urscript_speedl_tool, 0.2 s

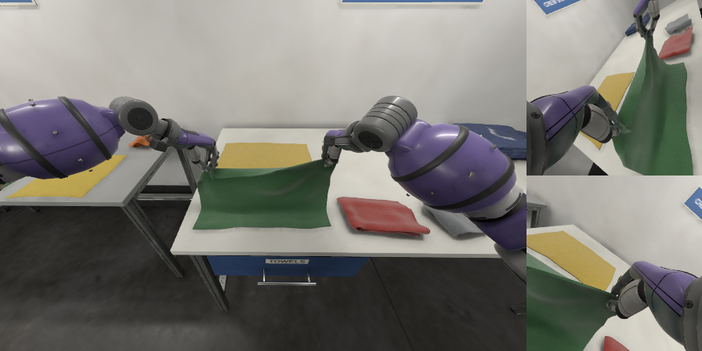R 187 301 414, 0 99 16, 0 -16 99, 1, tips 19 42 123, 20 58 125, 4 57 124, -12 54 122. L -162 321 416, 6 100 5, -71 8 -70, 0, tips 15 -42 123, 20 -57 126, 4 -56 125, -13 -51 121. Base. Head 0 40. Camera 1288, 0 65 76, 100 0 0

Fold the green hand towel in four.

speedl(in_tool([0.001, 0.074, 0.089, 0.02, 0.00, 0.00]), a=5) # right
rq_move(255) # right
set_thumb([0.000, 0.000, 0.000]) # right
set_index([0.000, 0.000, 0.000]) # right
set_middle([0.000, 0.000, 0.000]) # right
set_ring([0.000, 0.000, 0.000]) # right
speedl(in_tool([-0.063, -0.058, 0.076, -0.01, 0.01, -0.02]), a=5) # left
rq_move(255) # left
set_thumb([0.000, 0.000, 0.000]) # left
set_index([0.000, 0.000, 0.000]) # left
set_middle([0.000, 0.000, 0.000]) # left
set_ring([0.000, 0.000, 0.000]) # left
set_base([0.000, 0.000, 0.00])
set_head([0.00, 0.00])
